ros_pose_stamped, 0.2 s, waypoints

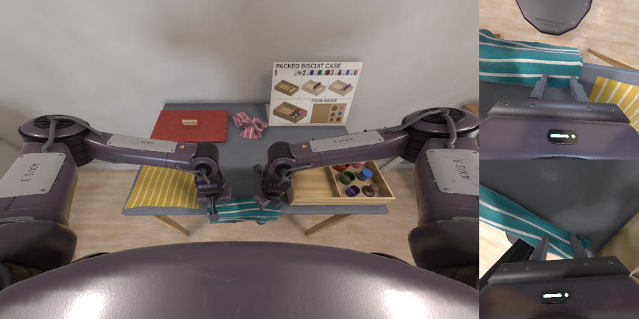R 332 -104 14, 1 0 -100, 57 -82 0, 42. L 331 86 15, 1 0 -100, -6 100 0, 44. Base. Head 0 56. Camera 126 0 633, 56 0 -83, 0 -100 0
right_pose: {position: {x: 0.3323, y: -0.1042, z: 0.0141}, orientation: {x: -0.954, y: -0.299, z: -0.003, w: 0.001}}
right_gripper: {position: 0.0425}
left_pose: {position: {x: 0.3309, y: 0.0857, z: 0.0147}, orientation: {x: -0.031, y: 0.999, z: -0.001, w: 0.003}}
left_gripper: {position: 0.0438}
base: {forward: 0.0000, left: 0.0000, turn_left: 0.000}
head: {pan: 0.001, tilt: 0.978}

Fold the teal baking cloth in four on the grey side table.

right_pose: {position: {x: 0.3547, y: -0.1008, z: 0.0125}, orientation: {x: -0.955, y: -0.298, z: 0.001, w: 0.001}}
left_pose: {position: {x: 0.3535, y: 0.0897, z: 0.0131}, orientation: {x: -0.031, y: 1.000, z: -0.002, w: -0.001}}
left_gripper: {position: 0.0439}
base: {forward: 0.0002, left: 0.0003, turn_left: 0.000}
head: {pan: -0.005, tilt: 0.976}
